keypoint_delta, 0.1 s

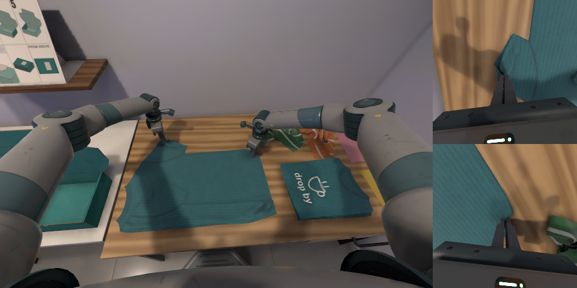R 199 768 524, 0 100 1, 61 0 79, 5. L -292 731 593, 0 100 0, 28 0 -96, 2. Base. Head -3 52. Camera 1582, 0 79 61, 100 0 0

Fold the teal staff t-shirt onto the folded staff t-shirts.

R499503497502500504496500496 L500500500499500505502500496 B500500500
